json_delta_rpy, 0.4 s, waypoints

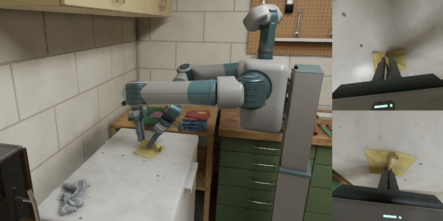R 593 34 33, 53 -1 -85, 0 100 -1, 3. L 643 35 66, -14 0 -99, 0 -100 0, 17. Base. Camera -35 1243 665, 38 -87 -30, -91 -40 1

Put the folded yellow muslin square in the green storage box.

{"right": {"position": {"x": 0.1, "y": -0.1, "z": 5.4}, "grip": 0.00}, "left": {"position": {"x": 9.0, "y": 6.2, "z": 38.3}, "rotation": {"roll": -0.4, "pitch": -0.6, "yaw": 0.5}, "grip": 0.15}, "base": {"forward": 0.0, "left": -0.1, "turn_left": 0.0}}
